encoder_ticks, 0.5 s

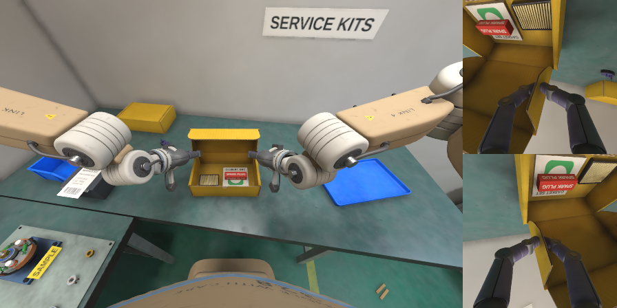R joints 100 18 -105 127 -70 -53 104, 450 -84 943, 73 28 -62, -14 95 27, 0, tips 0 -7 145, 0 7 147. L joints 107 30 -117 132 -49 -52 87, 453 127 944, 73 -30 -62, 16 95 -27, 0, tips 0 6 145, 0 -8 146. Torso joints 464. Base. Head 0 48. Camera 103 0 1331, 67 0 -75, 0 -100 0
3191,2258,848,3497,1246,1448,3234,0,0,-7,145,0,7,147,3270,2385,718,3548,1491,1458,3039,0,0,6,145,0,-8,146,464,0,0,2048,2047,2595

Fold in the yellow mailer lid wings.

3032,2435,793,3536,1765,1318,2647,0,0,5,140,0,-12,137,3046,2572,724,3565,1963,1409,2431,0,0,-4,140,0,10,137,464,0,0,2048,2047,2595
